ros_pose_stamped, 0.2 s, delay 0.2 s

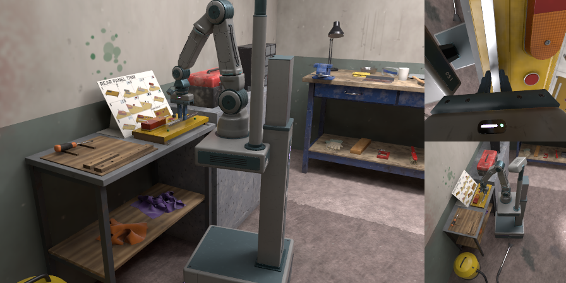R 340 -69 930, 0 0 -100, 98 -21 0, 18. Base. Camera -361 1606 1433, 29 -90 -33, -95 -31 0
pose: {position: {x: 0.3395, y: -0.0690, z: 0.9305}, orientation: {x: -0.779, y: -0.627, z: 0.001, w: 0.000}}
gripper: {position: 0.0182}
base: {forward: 0.0000, left: 0.0000, turn_left: 0.000}

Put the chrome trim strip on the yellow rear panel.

pose: {position: {x: 0.3418, y: -0.0670, z: 0.9176}, orientation: {x: -0.776, y: -0.630, z: 0.001, w: 0.000}}
gripper: {position: 0.0000}
